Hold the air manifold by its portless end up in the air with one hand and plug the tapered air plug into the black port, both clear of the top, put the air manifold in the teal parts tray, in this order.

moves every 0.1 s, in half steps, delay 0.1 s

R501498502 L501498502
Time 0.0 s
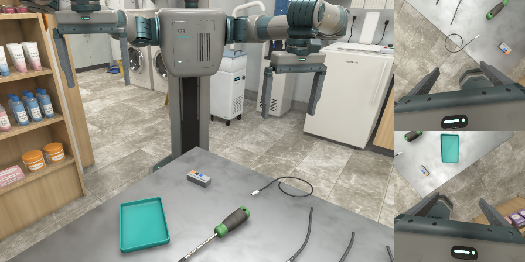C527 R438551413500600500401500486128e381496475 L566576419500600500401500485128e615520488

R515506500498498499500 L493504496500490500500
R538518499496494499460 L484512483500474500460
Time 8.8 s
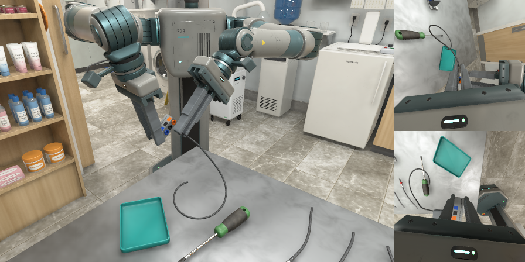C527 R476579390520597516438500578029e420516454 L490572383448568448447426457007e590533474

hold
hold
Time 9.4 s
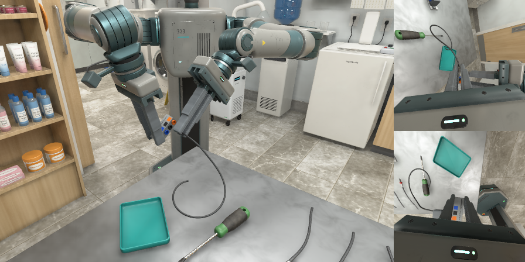C527 R476579390520597516438500578029e420516454 L490572383448568448447426457007e590533474

hold
L494500507499500498500
L488502511497502497500
L486504512
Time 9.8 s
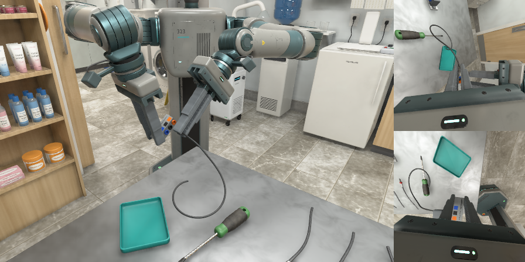C527 R476579390520597516438500578029e420516454 L489572384448568448447427458007e589533474

L490502512
L495500511
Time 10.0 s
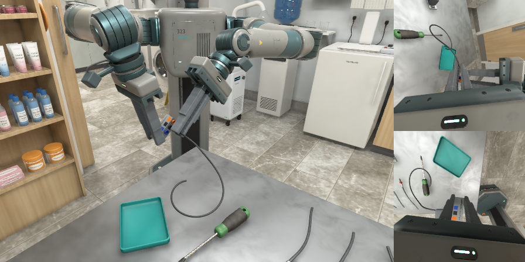C527 R476579390520597516438500578029e420516454 L488572384448568448446427459007e589533474

L497498510
L495498511
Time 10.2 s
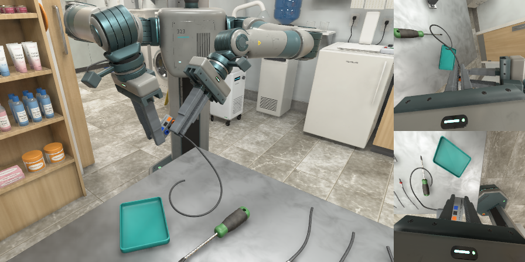C527 R476579390520597516438500578029e420516454 L488572385448568448446427459007e589533474

L494498513
L491498516
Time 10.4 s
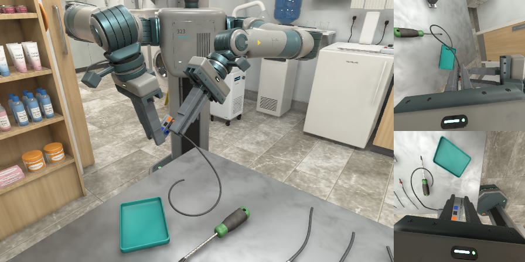C527 R476579390520597516438500578029e420516454 L487572386448568448446427459007e589533474

R501498504500502500500 L489498517
R502498501 L489498517502502501500
